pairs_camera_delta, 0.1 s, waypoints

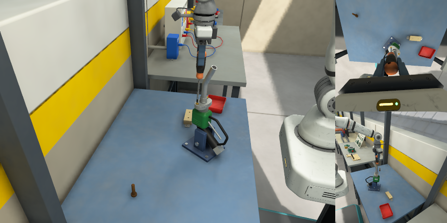R 112 -179 898, -1 83 55, 2 -55 83, 33. Base. Camera 744, 0 -84 -55

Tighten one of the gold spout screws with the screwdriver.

position x=-1 y=+1 z=-1 rotation rx=+0.2 ry=-25.6 rz=-17.4 grip=-10 | base forward=-1 left=+0 turn_left=+0.0
